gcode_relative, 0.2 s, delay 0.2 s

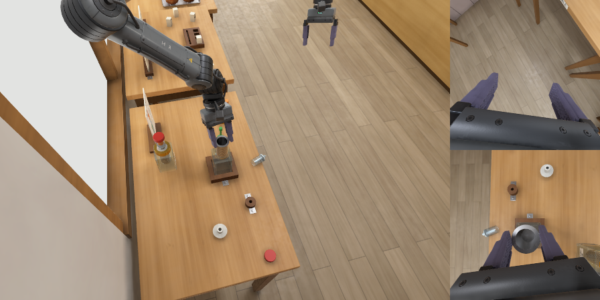R 278 -467 203, 33 -29 -90, -68 -73 -1, 49. L 468 69 297, 24 -39 -89, -96 6 -28, 94. Base. Camera 485 -956 944, -21 51 -83, 92 39 1

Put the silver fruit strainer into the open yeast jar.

T1 G91 G1 X0.1 Y-0.4 Z-19.6 A0.0 B0.0 C0.0 S39.4
